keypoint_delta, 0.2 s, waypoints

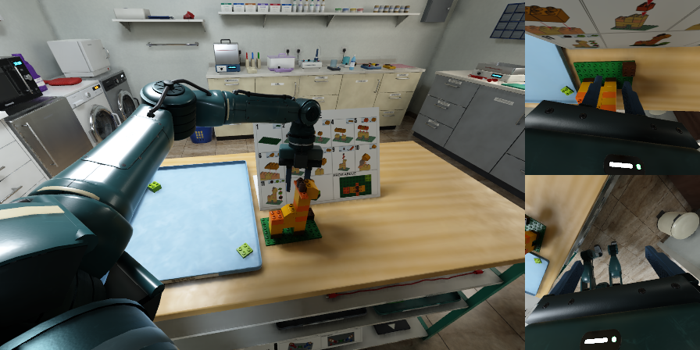R 381 168 135, 0 100 0, 84 0 -54, 110. L 98 376 451, -2 98 -20, 99 0 -10, 36. Base. Camera 483, 0 59 81, 100 0 0

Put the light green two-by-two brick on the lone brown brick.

R500500500 L458480499485500490490500514 B500500500
